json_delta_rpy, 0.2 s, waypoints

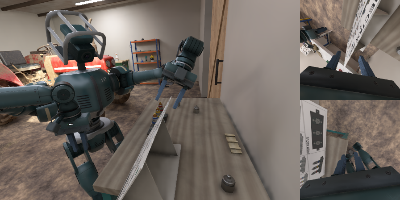R 323 -177 172, 0 0 -100, -57 -82 0, 25. L 528 72 309, -10 -61 -78, 74 48 -47, 55. Base. Camera 827 -284 495, -68 64 -35, 70 70 -9

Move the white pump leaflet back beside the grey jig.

{"right": {"position": {"x": 0.1, "y": 0.0, "z": 0.2}, "rotation": {"roll": 0.1, "pitch": 0.0, "yaw": 0.0}}, "left": {"position": {"x": 18.4, "y": -17.5, "z": -14.3}, "rotation": {"roll": -2.8, "pitch": -0.3, "yaw": -2.5}}}
